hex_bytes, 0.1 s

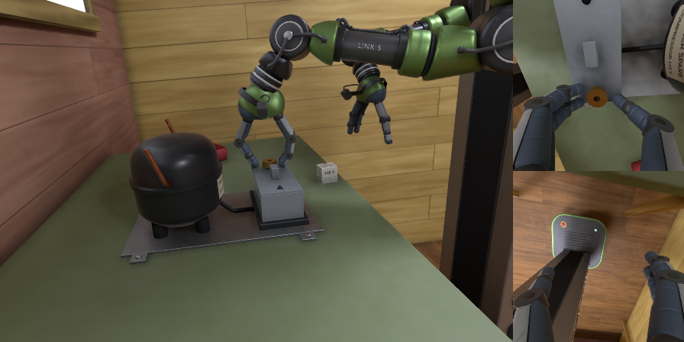R 295 243 963, 0 100 0, -37 0 93, 126, tips 0 -75 146, 12 74 147, -12 74 147. L 8 215 696, 5 100 0, -100 5 8, 40, tips 0 29 145, 12 -28 147, -12 -28 147. Base. Camera 1154, -2 32 95, 100 8 0

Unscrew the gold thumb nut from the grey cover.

800800800800800800000800800800800800800800800800800800800800800800AE4800800800800800800800800800800800800
